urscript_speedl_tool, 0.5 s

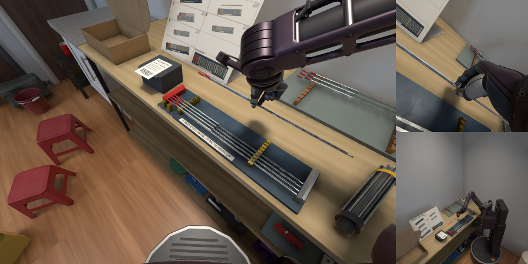R 156 296 331, -2 100 4, 72 -1 69, 1, tips 12 31 104, 20 45 105, 6 45 105, -8 35 53, -18 33 48. Base. Head 2 52. Camera 1146, 0 79 62, 100 0 0

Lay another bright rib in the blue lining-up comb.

speedl(in_tool([0.053, -0.109, 0.071, -0.01, 0.02, 0.01]), a=5)
rq_move(255)
set_thumb([0.000, 0.000, 0.000])
set_index([0.000, 0.000, 0.000])
set_middle([0.000, 0.000, 0.000])
set_ring([0.000, 0.000, 0.000])
set_little([0.000, 0.000, 0.000])
set_base([0.000, 0.000, 0.000])
set_head([0.00, 0.00])
